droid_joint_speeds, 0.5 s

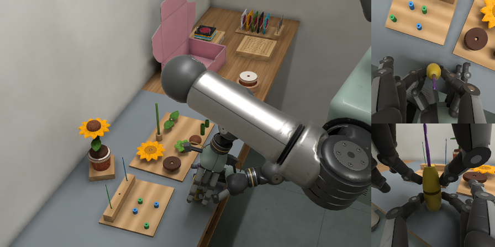R joints -22 -6 -16 103 -26 -8 77, 469 83 36, 74 65 -17, 66 -75 0, 29, tips 0 -25 144, 23 78 145, 0 22 146, -23 78 145. L joints 106 3 -128 114 -67 -14 -42, 471 87 79, 33 21 -92, 51 -86 -2, 26, tips 0 24 144, 23 -85 143, 0 -20 146, -23 -79 145. Torso joints 737. Base. Camera -27 843 1061, 45 -62 -64, -82 -57 -2

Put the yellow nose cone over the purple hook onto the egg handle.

[0.00, 0.00, 0.00, 0.00, 0.00, 0.00, 0.00, 0.89, 0.000, 0.000, 0.000, 0.000, 0.000, 0.000, 0.000, 0.000, 0.000, 0.000, 0.000, 0.000, 0.01, 0.24, 0.05, -0.05, 0.17, 0.21, -0.30, 0.69, 0.000, 0.014, 0.000, 0.000, -0.013, -0.009, 0.000, -0.016, 0.000, 0.000, -0.017, -0.010, 0.000, 0.000, 0.000, 0.000]
